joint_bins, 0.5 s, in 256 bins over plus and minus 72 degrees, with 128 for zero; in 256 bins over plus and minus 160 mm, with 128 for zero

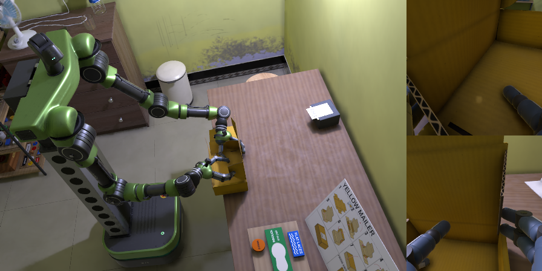R joints 9 -2 108 68 -70 35, 627 -157 914, 92 22 -31, 24 -97 0, 65, tips 0 -41 146, 12 43 147, -12 41 146. L joints -1 30 44 67 -96 -8, 660 1 778, 45 -81 -38, -89 -45 -9, 76, tips 0 47 145, 12 -46 146, -12 -46 146. Torso joints 559. Base. Camera 704 -1132 2339, -10 63 -77, 99 -4 -16

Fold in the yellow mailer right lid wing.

116 139 116 122 138 133 126 128 128 128 128 126 128 128 129 129 128 128 128 128 128 128 163 128 128 128 128 128 128 128 128 128 128 128 128 128
